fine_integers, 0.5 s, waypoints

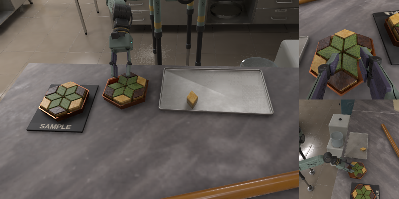R 742 -389 927, 78 -15 -61, -26 -96 -11, 43. Camera 1503 -343 1541, -69 5 -72, 15 99 -7
74239,-38872,92725,27564,-4462,13842,4293

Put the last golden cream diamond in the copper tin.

78736,-31926,96311,28925,-1770,12216,4694
